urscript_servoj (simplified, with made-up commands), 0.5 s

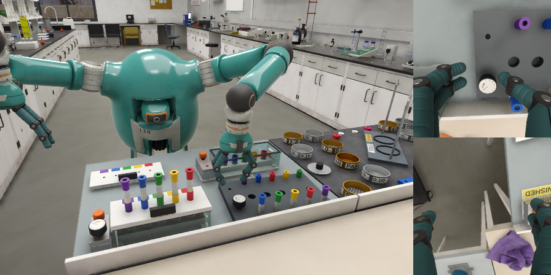R joints 117 76 -66 82 102 -108 -54, 553 -316 237, 1 0 -100, 0 100 0, 126, tips 0 -75 146, 12 74 147, -12 74 147. L joints 130 67 -106 91 -67 74 134, 559 221 94, -1 -4 -100, 0 100 -4, 44, tips 0 31 145, 12 -30 147, -12 -30 147. Torso joints 388. Camera 1217 45 527, -90 14 -41, 15 99 1
right: servoj([2.0479, 1.3325, -1.1443, 1.4363, 1.7716, -1.8764, -0.9510])
right: rq_move(0)
right: set_thumb([0.000, -0.075, 0.146])
right: set_index([0.012, 0.074, 0.147])
right: set_middle([-0.012, 0.074, 0.147])
left: servoj([2.2656, 1.1772, -1.8507, 1.5808, -1.1748, 1.2833, 2.3312])
left: rq_move(166)
left: set_thumb([0.000, 0.031, 0.145])
left: set_index([0.012, -0.030, 0.147])
left: set_middle([-0.012, -0.030, 0.147])
set_torso([0.388])

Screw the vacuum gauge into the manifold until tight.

right: servoj([2.0457, 1.3326, -1.1450, 1.4371, 1.7716, -1.8747, -0.9511])
left: servoj([2.2448, 1.1000, -1.9044, 1.4106, -1.1402, 1.2503, 2.6552])
left: set_index([0.012, -0.029, 0.147])
